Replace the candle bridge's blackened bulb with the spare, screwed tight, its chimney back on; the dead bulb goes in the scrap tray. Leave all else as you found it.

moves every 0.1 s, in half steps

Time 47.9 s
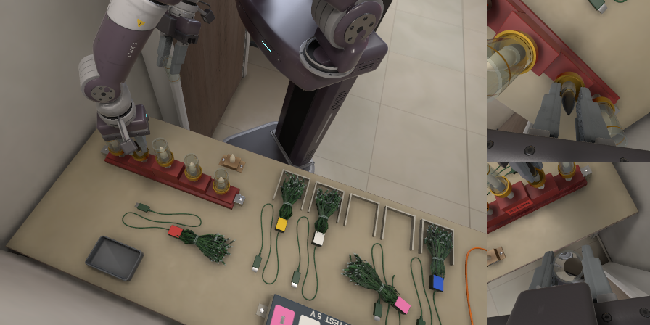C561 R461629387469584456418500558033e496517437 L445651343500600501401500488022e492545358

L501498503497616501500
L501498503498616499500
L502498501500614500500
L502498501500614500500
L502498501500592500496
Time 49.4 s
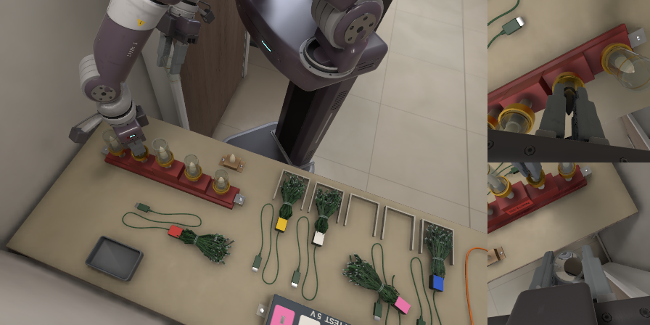C561 R460629387469584456418500558033e496517437 L445651343500600500446500584014e492545358

L502498501500432500500
L502498501500398500500
L501498503500386500500
L501498503500384500500
L501498503500386500500
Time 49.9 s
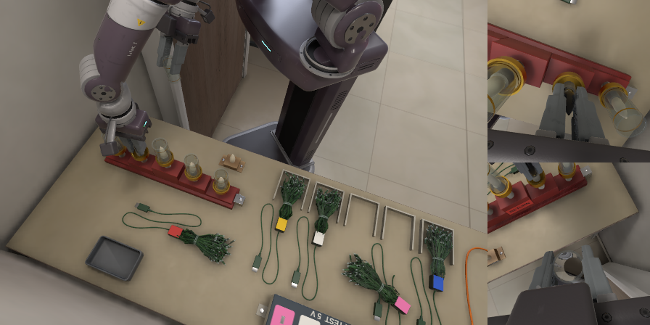C561 R461629387469584456418500558033e496517436 L445651343500600500400500508014e492545358

L501498503500386500500
L501498503500384500500
L501498503500384500500
L501498503502384501500
L501498503501386503500
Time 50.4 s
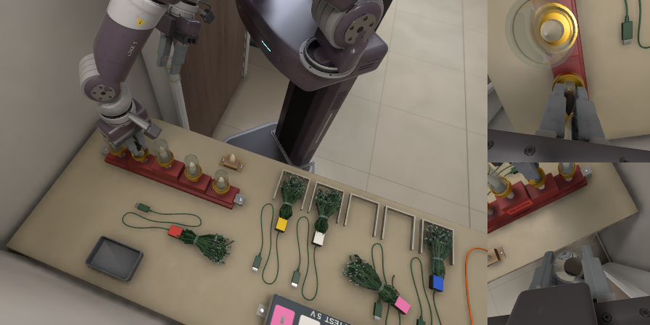C561 R461629387469584456418500558033e496517436 L446651343500600500434500425014e492545358

L501498503499386502500
L501498503500384500500
L501498503502384501500
L501498503502384501500
L502498501501386503500
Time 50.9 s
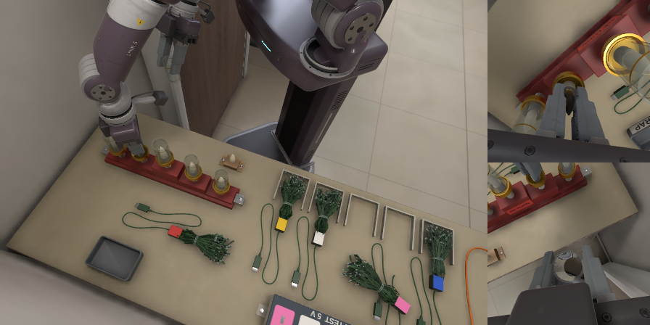C561 R461629387469584456418500558033e496517436 L446651343500600500540500408014e492545358

L502498501499386502500
L502498501500384500500
L501498503502384501500
L501498503501386503500
L502498501500386500500
